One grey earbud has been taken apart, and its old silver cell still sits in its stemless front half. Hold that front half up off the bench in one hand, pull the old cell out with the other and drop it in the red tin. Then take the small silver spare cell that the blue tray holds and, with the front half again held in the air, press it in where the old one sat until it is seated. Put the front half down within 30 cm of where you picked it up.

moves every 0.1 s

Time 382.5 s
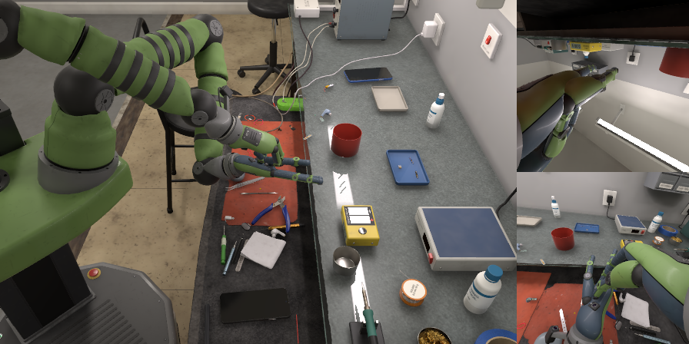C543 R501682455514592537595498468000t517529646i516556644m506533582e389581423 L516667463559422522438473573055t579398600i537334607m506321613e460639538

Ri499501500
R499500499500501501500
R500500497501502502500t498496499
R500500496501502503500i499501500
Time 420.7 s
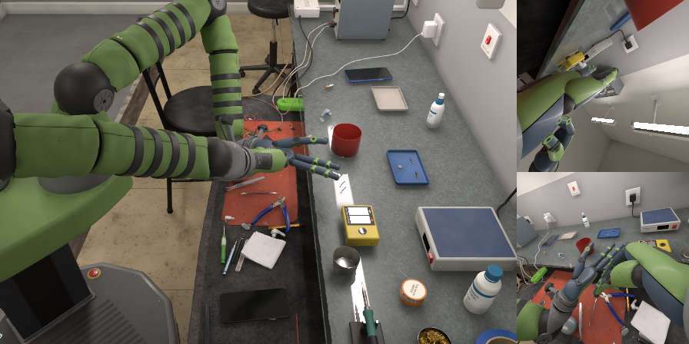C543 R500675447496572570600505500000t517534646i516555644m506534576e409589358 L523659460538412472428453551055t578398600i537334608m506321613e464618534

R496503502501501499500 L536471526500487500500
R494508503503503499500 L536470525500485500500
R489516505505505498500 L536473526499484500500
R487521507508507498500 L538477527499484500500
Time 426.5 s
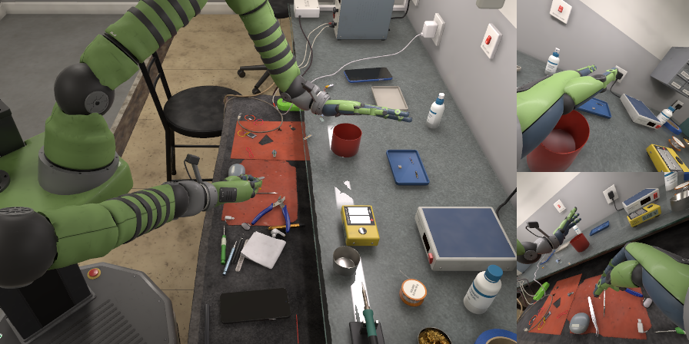C543 R489697456520550584597500477000t517534646i516555644m506534576e415621343 L564682472532542415406523475055t578398600i537334608m506321613e473587512

hold
hold
hold
L498495500503502499500
L499491500505505497500
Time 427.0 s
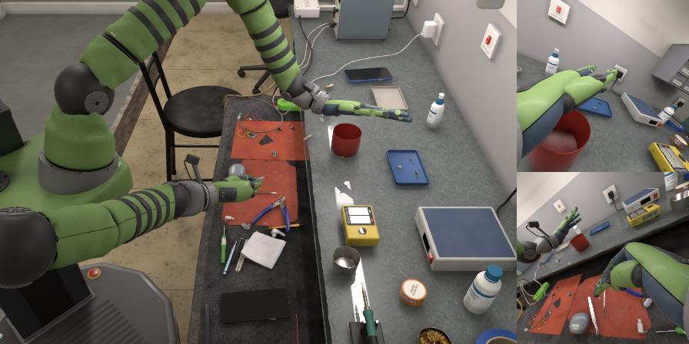C543 R489697456520550584597500477000t517534646i516555644m506534576e415621343 L564683472532544416406523476055t578398600i537334608m506321613e473586512

L499486499509508495500
L500482499512511494500
L500479499514513493500
L501477499515514493500
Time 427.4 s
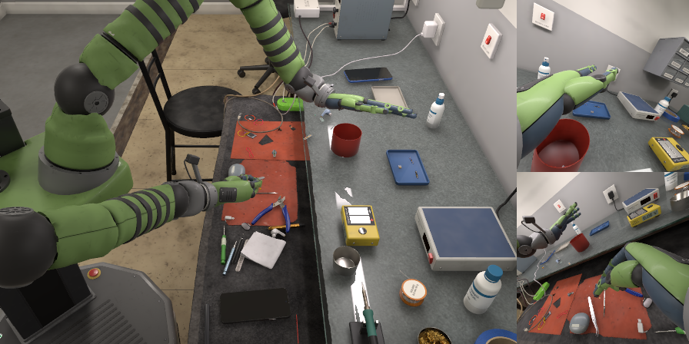C543 R489697456520550584597500477000t517534646i516555644m506534576e415621343 L564678472526552419405531489055t578398600i537334608m506321613e472583510

L500477499515514493500
L501476499515514492500
L500477499515515492500
L500477499514514493500
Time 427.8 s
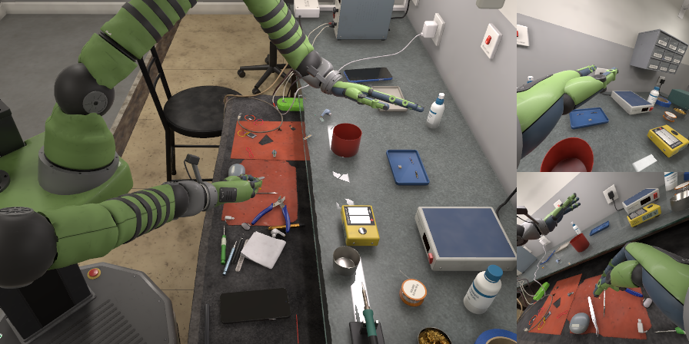C543 R489697456520550584597500477000t517534646i516555644m506534576e415621343 L564673472520561423408538506055t578398600i537334608m506321613e471578507

L499480499512513494500
L499484499510510495500
L499489499
hold
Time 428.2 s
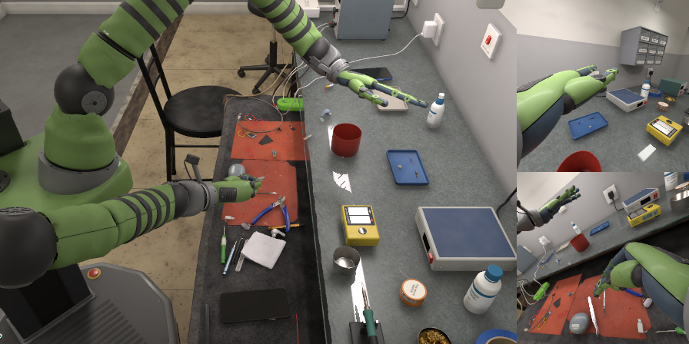C543 R489697456520550584597500477000t517534646i516555644m506534576e415621343 L564668472515570430412542523055t578398600i537334608m506321613e470575504

hold
hold
hold
Lt506512508i496506508m499510511
Lt507545527i489520520m497562536
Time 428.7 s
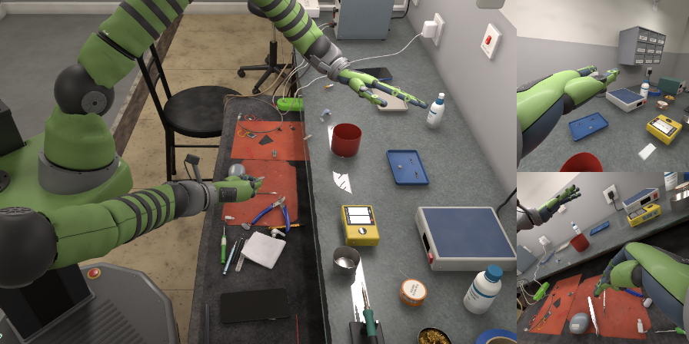C543 R489697456520550584597500477000t517534646i516555644m506534576e415621343 L564667472514571431413542525056t582404604i535338612m506328621e470575504

Lt481587543i482541531m498621517
Lt443607535i486543526m501625463
Lt434585515i490526513m503579438
Lt454547498i495517505
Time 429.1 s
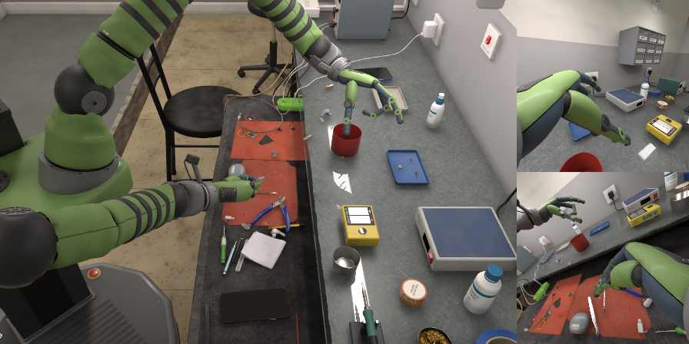C543 R489697456520550584597500477000t517534646i516555644m506534576e415621343 L564667472514571431413542525078t527516645i517382642m506465594e470575504

hold
Lt493507497m500501492
Lt497497501i500505501m500500494
L501498500502502499500t498490501i500509500
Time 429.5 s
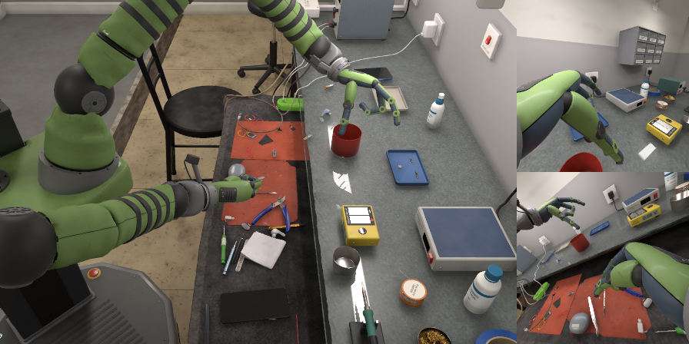C543 R489697456520550584597500477000t517534646i516555644m506534576e415621343 L564667472514571431413542525081t516525642i515391644m506467582e470575504

L503498499504504498500t499488504i500513500
L507498498508507496500t499487501i500512500
L510499497510510495500t500486501i500513500
L512499496512511494500t500486500i500513500
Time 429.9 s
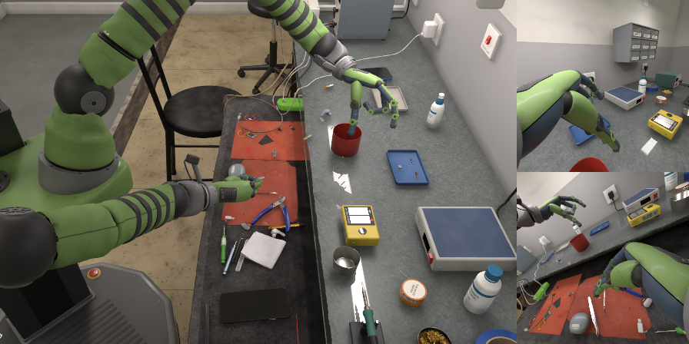C543 R489697456520550584597500477000t517534646i516555644m506534576e415621343 L567668472512575435417543535054t515507647i515408644m506466581e471576503

L513499497512512494500t500491499i500512500
L513498497513512493500t500499498i500512500
L512498497513512493500i500512500
L512498496513512493500t500496498i500512500
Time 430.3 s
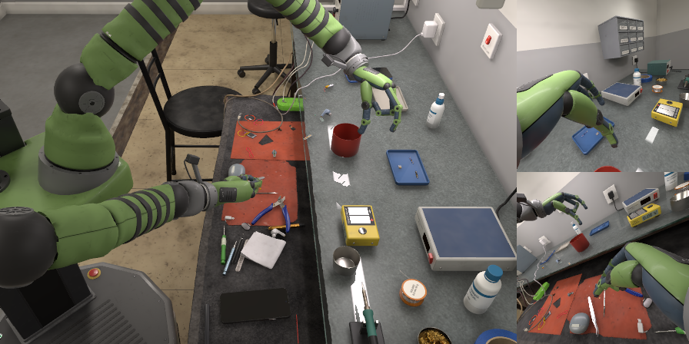C543 R489697456520550584597500477000t517534646i516555644m506534576e415621343 L571668471510583445425543551043t515504645i515424644m506466581e474578501

L512499496512512494500t500495500i500512500e511509495
L513499496512512494500t500491501i500512500e511510495
L513499496513512494500t500488501i500512500
L512499497513512493500t500488501i500505500
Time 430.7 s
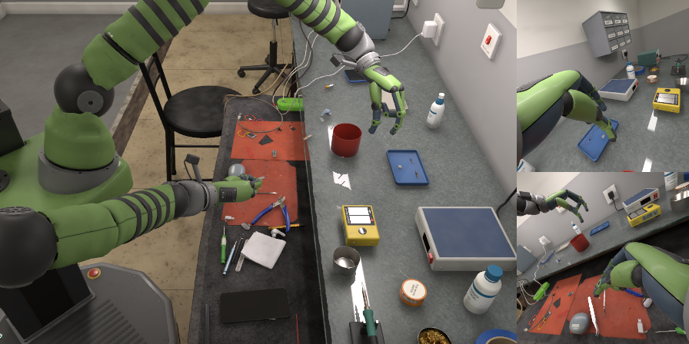C543 R489697456520550584597500477000t517534646i516555644m506534576e415620343 L575669471509589455436540565026t516493646i515439644m506466581e477580499

L512499496513512493500t499488501i500505500
L512499496513512493500t499488501
L512499496513512493500t499488500
L512500496513512494500t499497500i500504499m500501499
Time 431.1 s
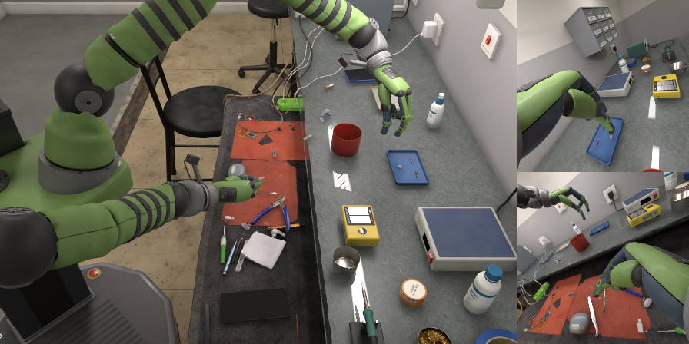C543 R489697456520550584597500477000t517534646i516555644m506534576e415621343 L579669470510593466448534578012t516481647i515441644m506465581e480582496

L511501496513513494500t499500500i500501500m500501500
L511502496513513494500t499496500
L511503496513512493500t499496500i500502499m501501499
L510504497512512493500t499495500i500503499m501501496
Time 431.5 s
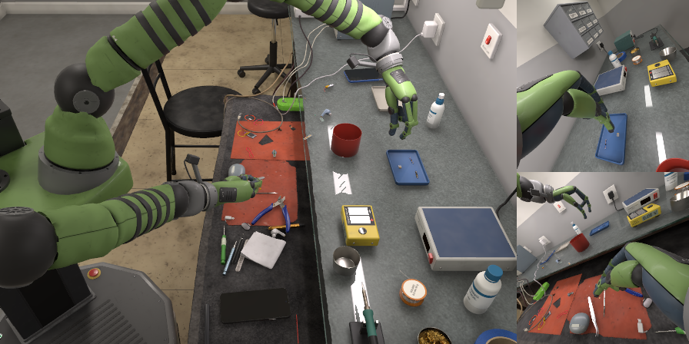C543 R489697456520550584597500477000t517534646i516555644m506534576e415620343 L583670469512596476459527587011t516480647i515442644m506466581e484584492

L510505496512512493500i500499500m500501500
L509506497513512494500i500501500m500501500
L509509496513512494500t498497500i500502500m500501498
L508513496513512494500t499500500i499500500m500501501
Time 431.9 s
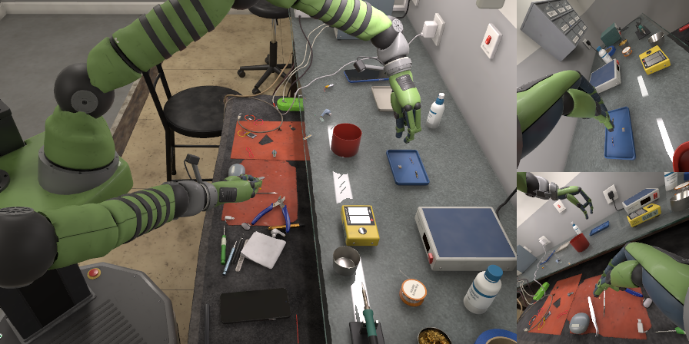C543 R489697456520550584597500477000t517534646i516555644m506534576e415620343 L587673469517598488475516595008t516478647i515444643m506466580e487587488

L507517496513512493500t499497499i500502499m500501499
L504523498512511494500t499499499i500498501m500500502
L501529498510510495500t499498499
L499529499508508496500e509512489
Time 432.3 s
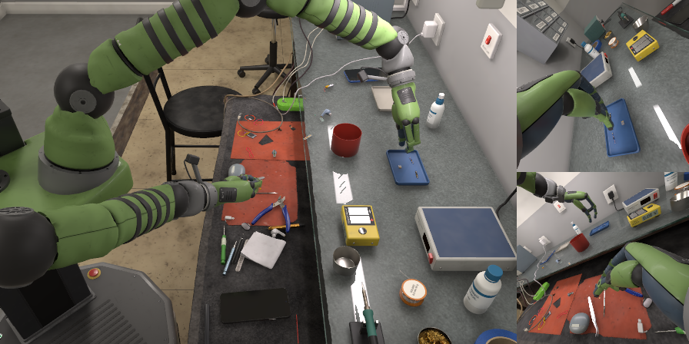C543 R489697456520550584597500477000t517534646i516555644m506534576e415620343 L589681469523597498487505599006t516475647i515442644m506465581e490590485

L499525499506506496500e508510489
L498518498505505497500m500501501e507507489
L498512499e505505491
L498506500
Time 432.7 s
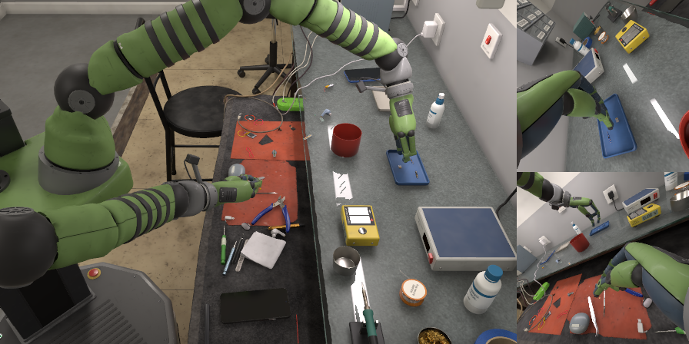C543 R489697456520550584597500477000t517534646i516555644m506534576e415620343 L589687468525597501492501600006t517475647i515442644m506465581e491592482

Lt499502499m500501501
L499500500
hold
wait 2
Lt499502498
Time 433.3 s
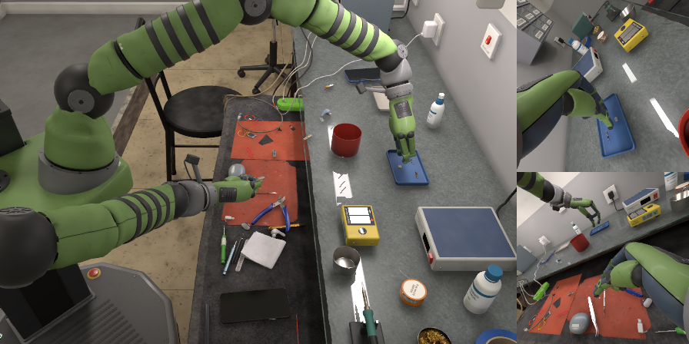C543 R489697456520550584597500477000t517534646i516555644m506534576e415620343 L589688468526597502492500600005t517474646i515442644m506466582e492592481

hold
L498499500
L498501500m500500501
L498504500500501500500
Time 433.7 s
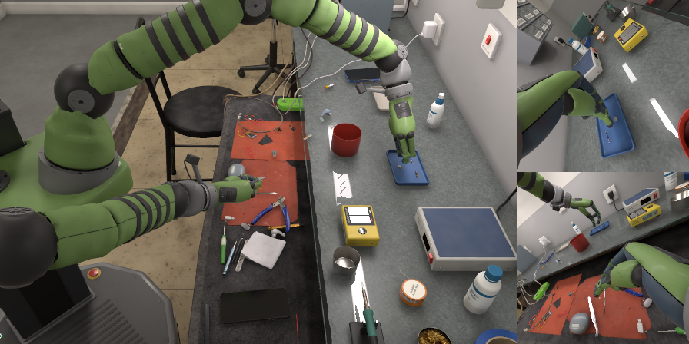C543 R489697456520550584597500477000t517534646i516555644m506534576e415620343 L589688468526597502492500600002t517471646i515442644m506466582e492592481

L498508500500502500500
L498512501500503500500
L498515501
L498516501500502500500
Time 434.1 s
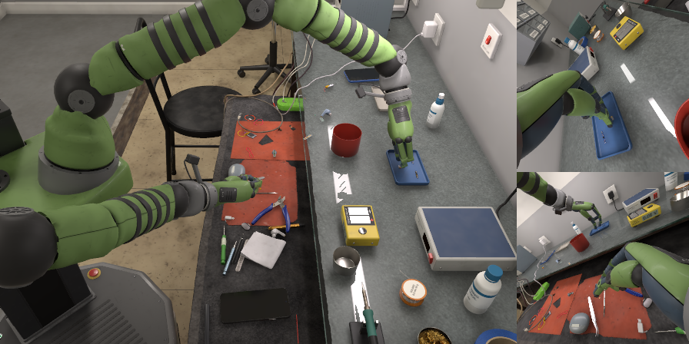C543 R489697456520550584597500477000t517534646i516555644m506534576e415620343 L589692469525597501495500600002t517471646i515442644m506466582e493595481

L499514500
L499511500
L499508500
Lt498506499
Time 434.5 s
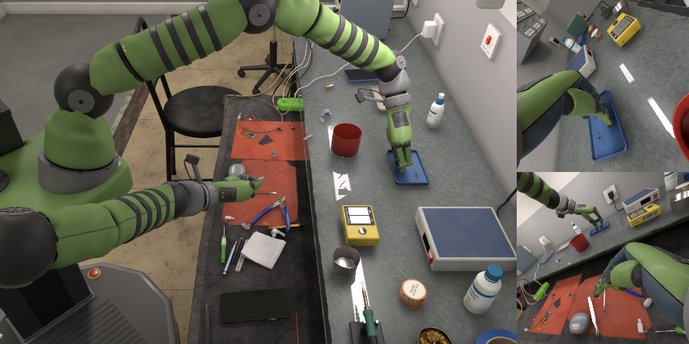C543 R489697456520550584597500477000t517534646i516555644m506534576e415620343 L589695468525597501495500600002t517471646i515442644m506466582e494597481

L499505500t498507499
Lt497508499i499499500
L498505501t497508499
Lt497509499i499498500
hold
Lt498509499i500497501
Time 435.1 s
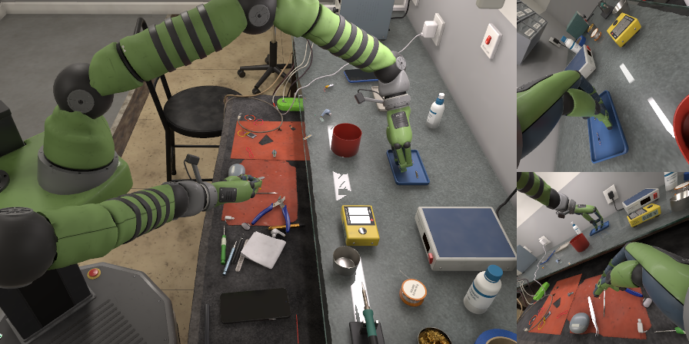C543 R489697456520550584597500477000t517534646i516555644m506534576e415621343 L589695468525597501495501600005t515474646i515443643m506466582e494598481

L499504502t499500499i500500501
Lt500496499i500503501m500501500
Lt500495499
Lt500495499i500505500m500501499
Lt499495499i500505500
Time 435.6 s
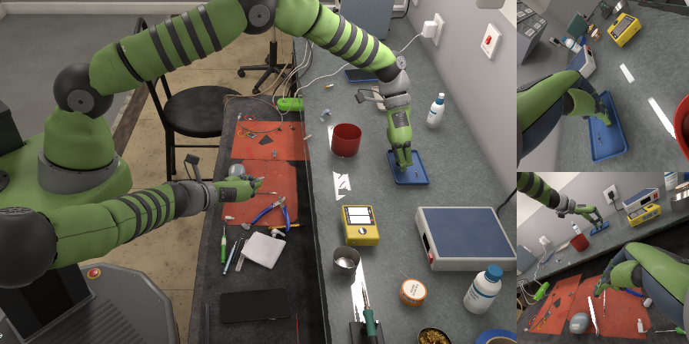C543 R489697456520550584597500477000t517534646i516555644m506534576e415621343 L589695468526597500495501600000t516470646i515445644m506466582e494598481

R499499500 L498505501501500500500t499495499i500505500
Lt499495499i500505500
Lt499499500i500505500
Lt499498500i501502499m500500498
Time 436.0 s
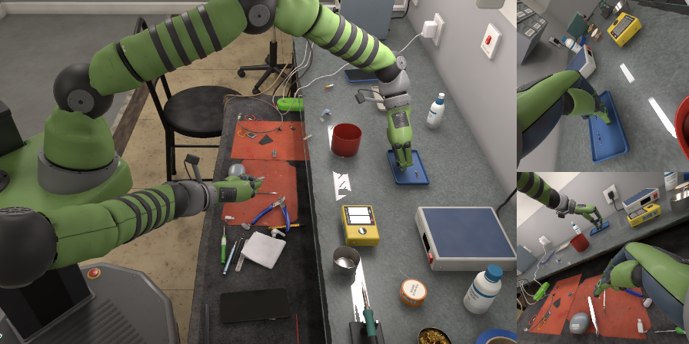C543 R489697456520550584597500477000t517534646i516555644m506534576e415621343 L589695468526597501495501600000t516466646i515449644m506466582e494598481

Lm501500496
Lt499496500i500502499
Lm500500496
hold
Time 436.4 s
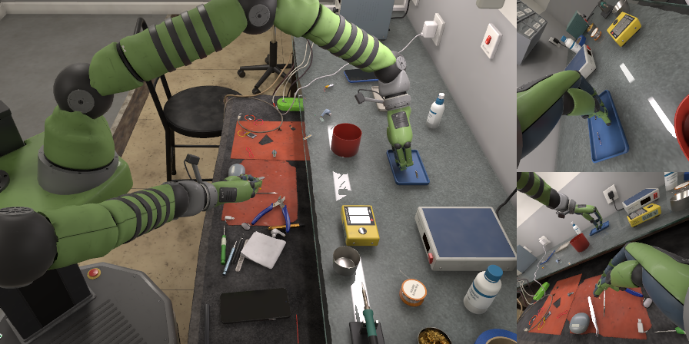C543 R489697456520550584597500477000t517534646i516555644m506534576e415621343 L589695468526597501495500600000t516466646i515450643m507465580e494598481

L498503502
L498502502
L498501502
L498499502
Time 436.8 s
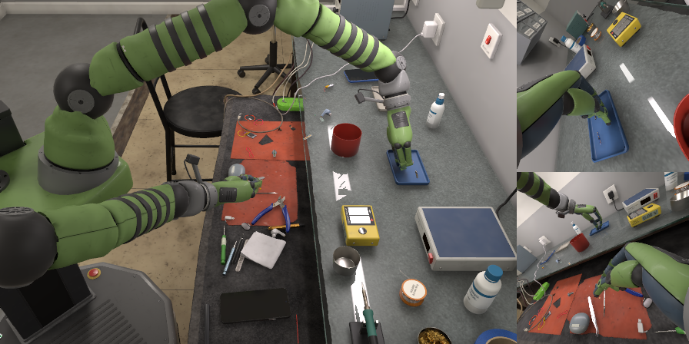C543 R489697456520550584597500477000t517534646i516555644m506534576e415621343 L589695468526597501495500600000t516466646i515450643m506465579e494598481

L498496501
L498492501
L498487500i501502499m501501496
L498482500
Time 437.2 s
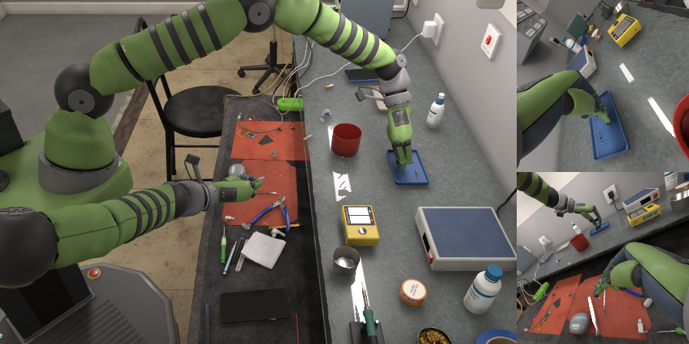C543 R489697456520550584597500477000t517534646i516555644m506534576e415621343 L589693469526597501495500600000t516466646i515450643m507466579e494596481

L498484500
hold
hold
hold
hold
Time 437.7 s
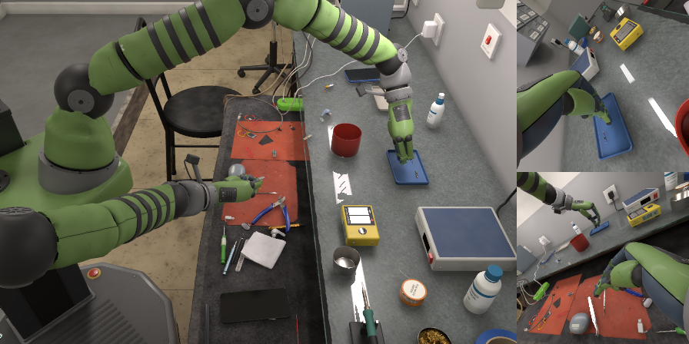C543 R489697456520550584597500477000t517534646i516555644m506534576e415620343 L589690469525597501495500600000t516466646i515450643m507466579e493594481

hold
R500495498502500500500 L497491498
R502490495504500500500 L494481497
R504483490508500500500 L491467495
R505478487510500500500 L487456493e485470500
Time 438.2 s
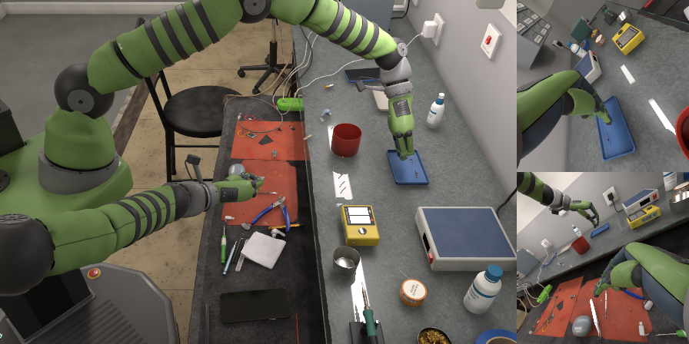C543 R490694454520546586597501477000t517534646i516555644m506534576e414621341 L588685468526597501495500600000t516466646i516450643m507466579e492591480

R506475485512499501500 L484450491
R507473485513499501500 L481448489500499500500
R508472484514499501500 L476451486499497500500
R508472484514499501500 L471455483499495500500
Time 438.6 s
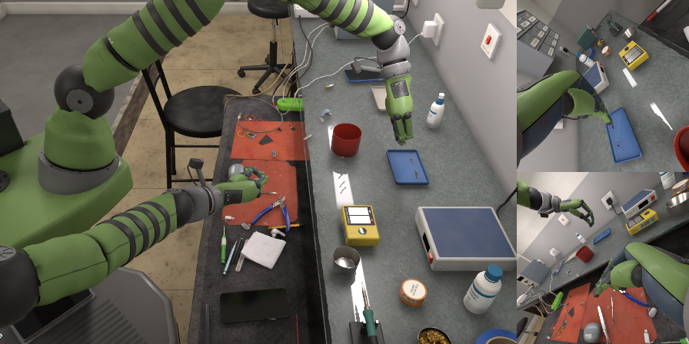C543 R492685450519534592597505478000t517534646i516555644m506534576e411627332 L582670464526597501494500600000t516466646i516450643m507466579e485579480

R508472483514499500500 L464462479499493500500
R508473484514499500500 L460467477499491500500
R509474482514499500500 L457473475499490501500
R510475481514499501500 L455476473498489501500
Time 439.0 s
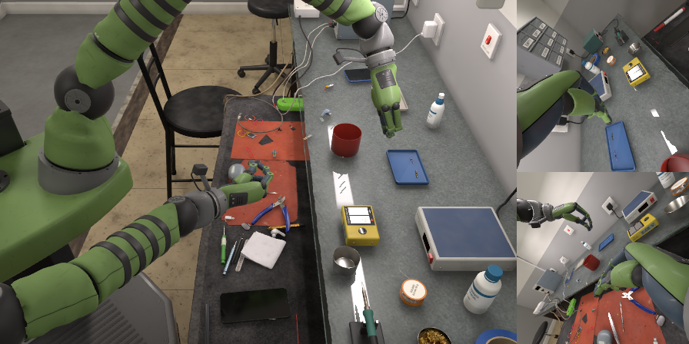C543 R495676445518521596598509480000t517534646i516555644m506534576e407636324 L570660458526597503484501599000t516466646i516450643m507466579e473564478

R511477479514500501500 L454478473498488501500
R512480477514500501500 L453478472498488500500
R513482475514500500500 L453478473499488500500
R514484474515499500500 L454479473499488500500
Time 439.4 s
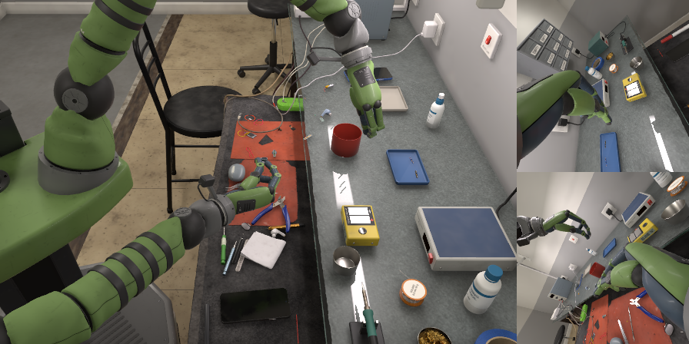C543 R499669438517507598598512482000t517534646i516555644m506534576e403647319 L556654449525597505472503596000t516466646i516450643m507466579e459552477

R514486474514499500500 L454479473498488500500
R515488473514499501500 L454479473498488500500
R515489472514499501500 L454478473498488501500
R515490472514499501500 L454479473498488501500
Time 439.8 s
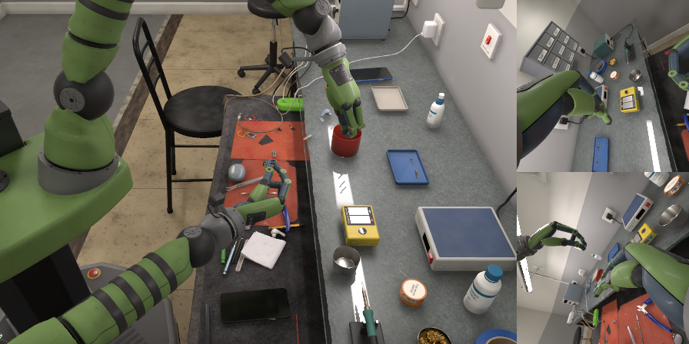C543 R504665430516492598598516486000t517534646i516555644m506534576e398661318 L543648441524597506460504591000t516466646i516450643m507466579e445544477

R515491472514500501500 L454479472498488501500
R514491473514500501500 L453481472498488500500
R512492477512500500500 L453485471499488500500
R510493481510500500500 L452492472499489500500e462489499
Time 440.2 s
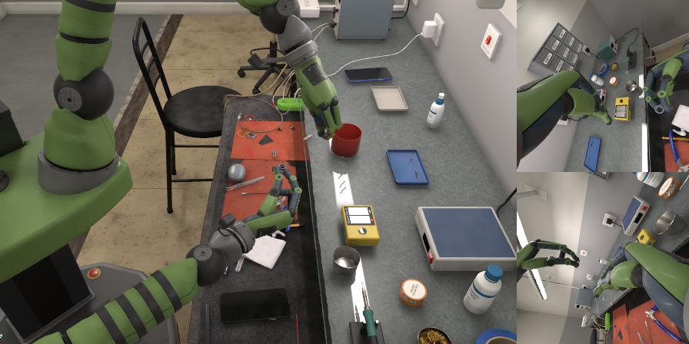C543 R508662423515480597598518488000t517534646i516555644m506534576e395672320 L530643434523597507449505586000t516466646i516450643m507466579e431539480

R507495486507500500500 L453502472499489500500e469491493
R505496490505500500500 L455511474499490500500e476492488
R502497494 L462516477499492500500e484494488
R501498497502500500500 L470517482499494500500e492496489
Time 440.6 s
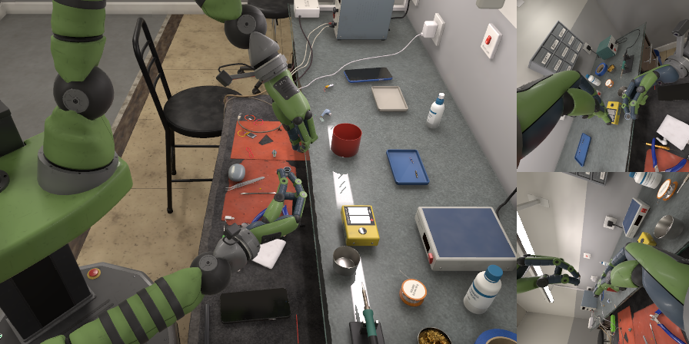C543 R510661419515474595598519490000t517534646i516555644m506534576e394677322 L516645425522597509440506579000t516466646i516450643m507466579e422536477

L478513488499496500500
R499499500 L484510492499497500500
L489506495
hold
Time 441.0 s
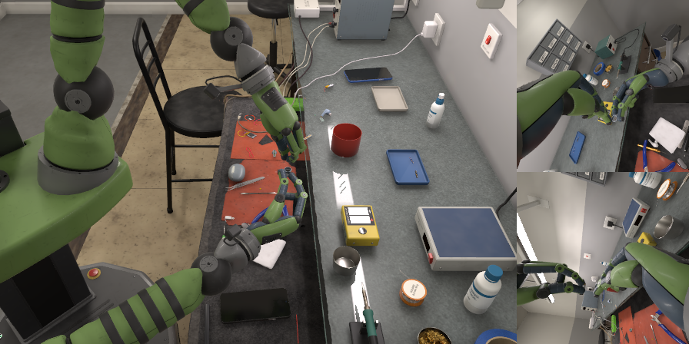C543 R510660419515473595598519490000t517534646i516555644m506534576e394677323 L511649423522597509437507577000t516466646i516450643m507466579e421536476

hold
hold
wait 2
L499500500500500502500
L500502500501501503500
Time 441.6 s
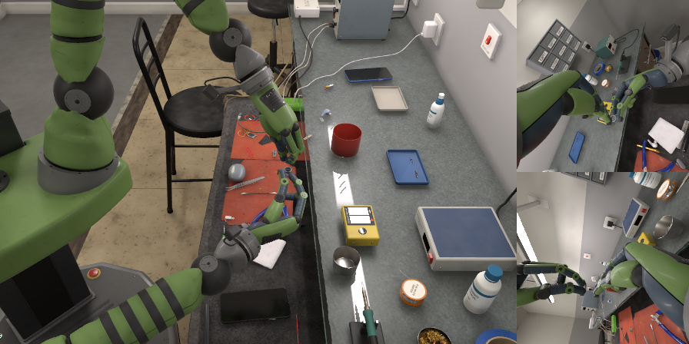C543 R510660419515473595598519490000t517534646i516555644m506534576e393677323 L511649422521597509437507577000t516466646i516450643m507466579e421536476

L501504500501502505500
L502506500501503507500
L502507501500503507500
L501507501500502506500e514502495
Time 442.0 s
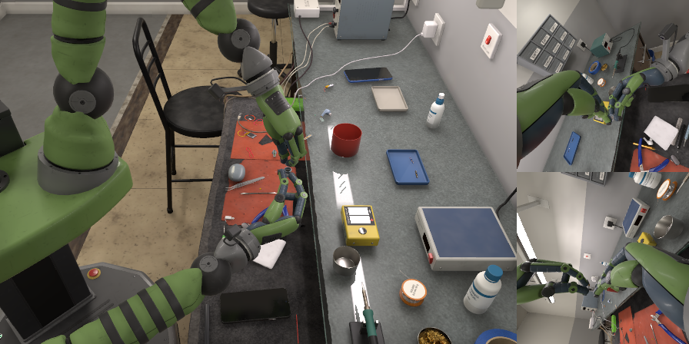C543 R510660419515473595598519490000t517534646i516555644m506534576e393677323 L511651422516598509438503579000t516466646i516450643m507466579e424536474

L500506501e510502496
L499505500500501502500e507501496
L499503500
L499502500
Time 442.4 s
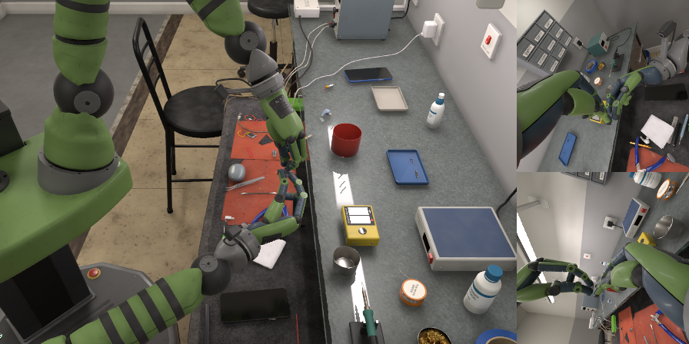C543 R510661419515473595598519490000t517534646i516555644m506534576e393677323 L511653422512599509440500580000t516466646i516450643m507466579e427536472

hold
L498500500
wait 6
L498499501
hold
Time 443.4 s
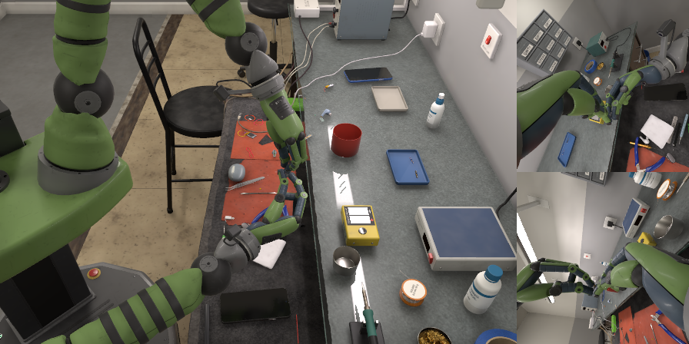C543 R510661419515473595598519490000t517534646i516555644m506534576e394677323 L511654422512599509440500580000t516466646i516450643m507466579e427536473

hold
hold
L498499500
L498500500
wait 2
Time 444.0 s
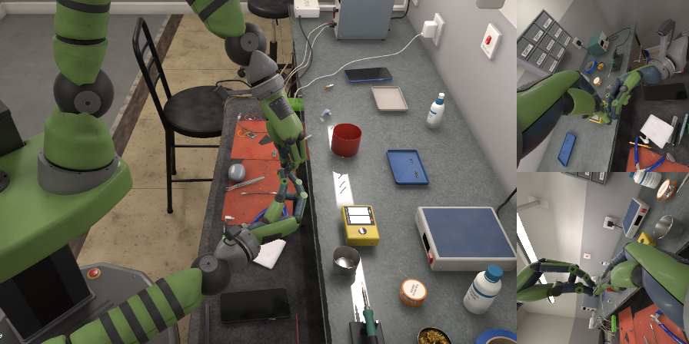C543 R510661419515473595598519490000t517534646i516555644m506534576e394677323 L511654423512599509440500580000t516466646i516450643m507466579e427536473

hold
hold
Lt499499500i500501500m500500498
Lt501500500i500499500m500500499
Lt500501500m500500499
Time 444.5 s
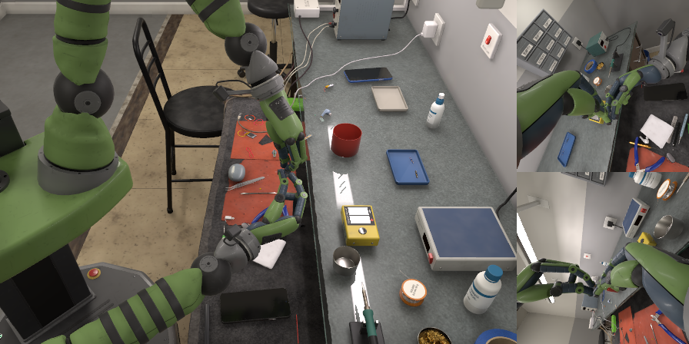C543 R510661419515473595598519490000t517534646i516555644m506534576e394677323 L511654422512599509440500580000t517466646i515449644m507466579e427537473

Lt499502500i500498500m500500499
Lt499503500i500497500m500500499
Lt499506500i500496500m500501500
Lt499506500i500498500m500501501
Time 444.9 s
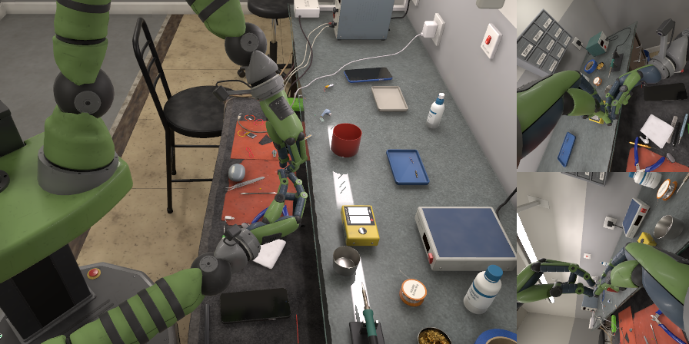C543 R510661419515473595598519490000t517534646i516555644m506534576e394677323 L511654423512599509440500580000t517468646i516446643m507466580e427537473

Lt498505500
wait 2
L498498500
L498496500e497498494
L498492500t498502500i499499500
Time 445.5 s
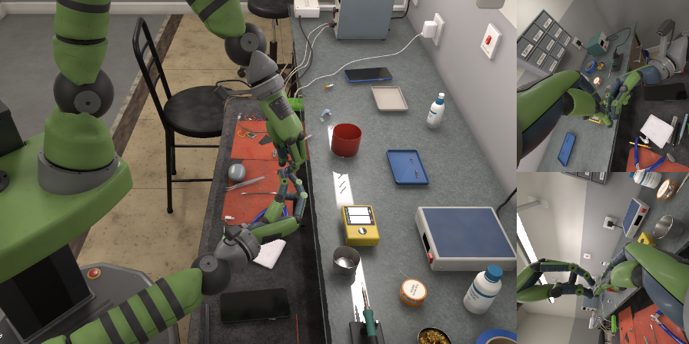C543 R510661419515473595598519490000t517534646i516555644m506534576e394677323 L511654422512599509440500580000t517471646i516446643m506467581e427536472

L498488500m500499501
L499484500
L499481500t499502499
L499482501
